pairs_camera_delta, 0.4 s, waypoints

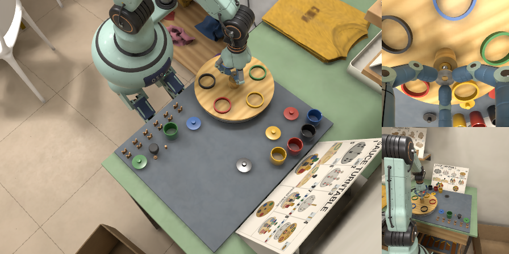R 148 -176 1239, 7 45 89, 97 18 -17, 21, tips 0 -20 132, 16 9 132, -16 8 133. Base. Camera 1171, -7 -44 -89

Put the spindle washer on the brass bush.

position x=+0 y=-1 z=+2 rotation rx=+0.2 ry=-0.1 rz=+0.0 grip=-15 thumb thumb_x=+0 thumb_y=+2 thumb_z=-1 index index_x=-4 index_y=-2 index_z=-3 middle middle_x=+5 middle_y=-3 middle_z=-3
